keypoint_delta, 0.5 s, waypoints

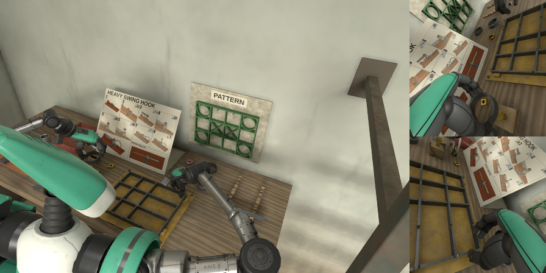R -55 773 727, -4 100 2, -46 -4 89, 28, tips 14 25 124, 23 69 125, 6 68 126, -10 40 65, -21 39 59. L -421 730 867, -1 100 7, -94 2 -35, 56, tips 15 -8 124, 24 -78 125, 6 -78 125, -10 -43 56, -22 -42 51. Base. Camera 851, 4 57 82, 100 -6 0

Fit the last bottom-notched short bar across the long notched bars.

R649494485479499495536502496t500500500i500500500m501500499r499500501l500500500 L624508469514500515487499505t502471496i498515498m500515496r500500500l501501501 B500500500
